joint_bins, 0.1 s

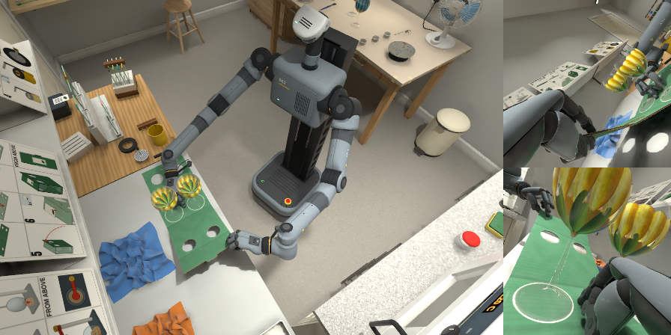R joints 48 23 -20 41 105 -49 -63, 742 -117 11, 18 56 -81, 66 54 52, 0, tips 24 44 80, 24 50 125, 6 44 75, -13 40 67. L joints 36 30 0 70 97 -58 -76, 740 207 146, 53 -48 -70, -30 67 -68, 0, tips 16 -40 122, 24 -53 124, 6 -45 64, -14 -43 56. Torso joints 633. Base. Camera 900 463 1169, -39 -36 -85, -68 73 0

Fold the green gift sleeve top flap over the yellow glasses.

128 128 128 128 128 128 128 0 128 128 128 128 128 128 128 128 128 128 128 128 135 131 121 130 123 121 138 1 128 128 128 128 128 128 128 128 128 128 128 128 128 128 128 128
